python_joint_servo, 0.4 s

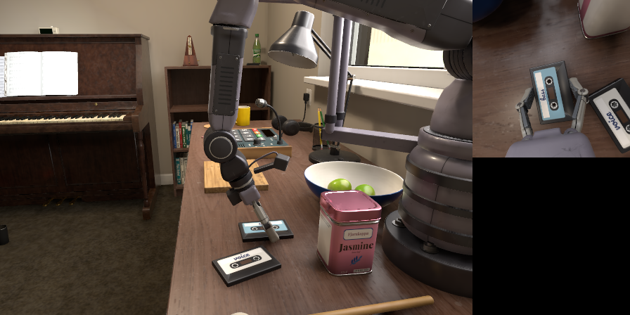R joints 61 65 109 -16 33 -4, 123 -288 774, -34 31 -89, 67 74 0, 62. Camera 583 4 1091, -74 -60 -30, -63 78 -1
arm.servo_j([1.071, 1.129, 1.903, -0.280, 0.584, -0.066])
arm.gripper.move(0.062)

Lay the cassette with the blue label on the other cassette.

arm.servo_j([1.057, 1.049, 1.940, -0.253, 0.625, -0.082])
arm.gripper.move(0.049)
